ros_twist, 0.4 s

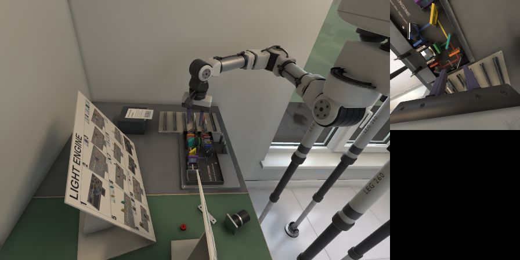R 634 -216 905, 0 0 -100, 96 -28 0, 39. Base. Camera 751 476 1389, -14 -79 -60, -99 10 10

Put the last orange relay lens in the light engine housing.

twist: {linear: {x: -0.091, y: -0.186, z: 0.001}, angular: {x: 0.00, y: -0.01, z: -1.76}}
gripper: {position: 0.039}
cmd_vel: {linear: {x: 0.000, y: 0.000}, angular: {z: 0.000}}
